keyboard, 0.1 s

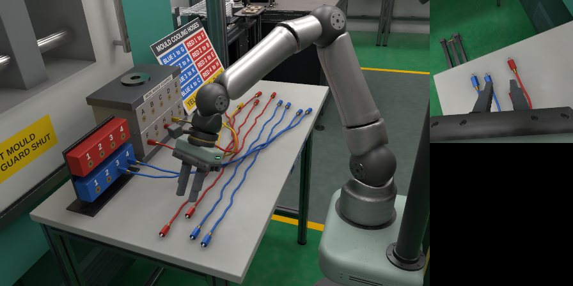R -109 570 717, -33 87 -37, -75 0 66, 29. Base. Camera 664, -4 52 85, 100 8 0

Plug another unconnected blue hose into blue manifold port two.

> d10 f4 s9 q4
